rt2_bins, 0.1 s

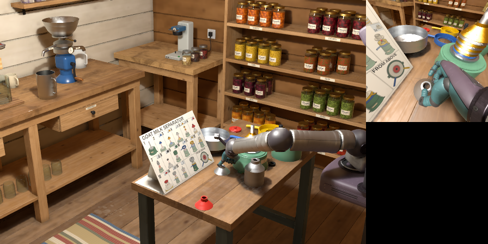R 706 77 49, 49 8 -87, 17 -98 0, 25, tips 17 19 106, 16 75 108, 6 44 74, -10 40 66, -21 39 59. Base. Camera -548 1798 1178, 61 -69 -39, -75 -66 0

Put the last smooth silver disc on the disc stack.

0 128 128 123 128 128 128 189 128 128 128 128 128 128 128 128 128 128 128 128 128 128 128 128 128 128
